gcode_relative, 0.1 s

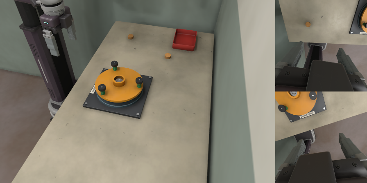R 385 -417 277, 0 0 -100, 0 -100 0, 94. L 412 0 309, 0 0 -100, 0 -100 0, 94. Base. Camera 881 -934 737, -26 63 -73, 92 38 0

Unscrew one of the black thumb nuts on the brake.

T1 G91 G1 X0.1 Y-1.0 Z-0.4
T2 G91 G1 X0.1 Y-1.1 Z-0.1
M100 (base) 6.3 -18.4 0.1
